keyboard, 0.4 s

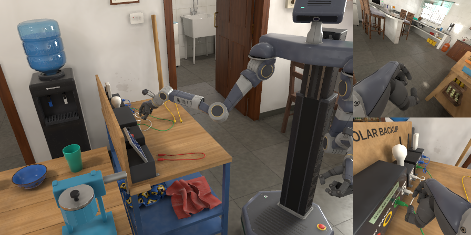R -246 729 1410, -49 84 -22, -40 1 91, 12, tips 17 28 107, 17 66 108, 6 43 72, -10 40 63, -22 40 57. L 451 664 709, -82 57 3, 3 0 100, 12, tips 17 -28 107, 18 -67 107, 6 -43 74, -10 -40 66, -22 -40 59. Base. Camera 815, -3 46 89, 100 6 0

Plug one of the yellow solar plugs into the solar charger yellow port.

R> d64 r2 w35 k7 q21 j8 ring 0 0 2 little 0 1 1
